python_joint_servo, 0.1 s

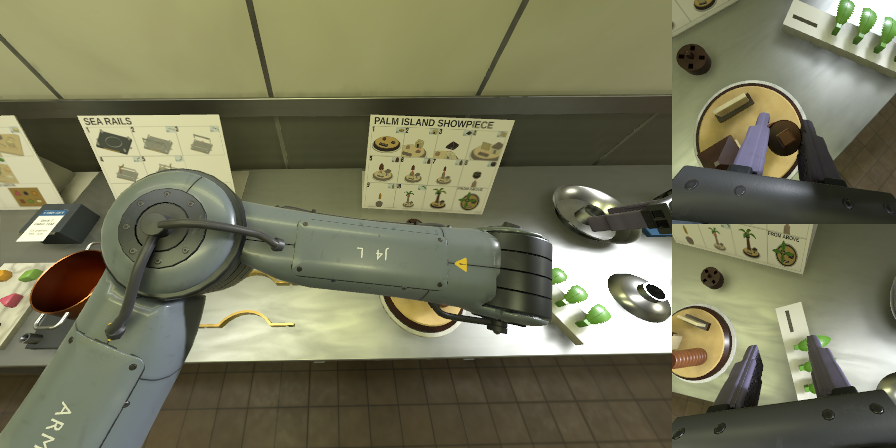R joints 168 79 -145 94 -84 17 -98, 471 -533 284, 43 16 -89, 36 -93 0, 49. L joints 111 -17 -95 87 -60 -6 -35, 398 -284 183, 33 -43 -84, -79 -61 0, 32. Torso joints 554. Base. Camera 231 -1 636, 56 -1 -83, -2 -100 0
right.servo_j([2.930, 1.387, -2.534, 1.645, -1.468, 0.297, -1.704])
right.gripper.move(0.049)
left.servo_j([1.934, -0.295, -1.665, 1.517, -1.047, -0.109, -0.611])
left.gripper.move(0.032)
torso.move(0.554)
base.move(0.000, 0.000, 0.000)

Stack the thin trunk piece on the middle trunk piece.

left.servo_j([1.926, -0.297, -1.674, 1.519, -1.041, -0.118, -0.612])
left.gripper.move(0.026)
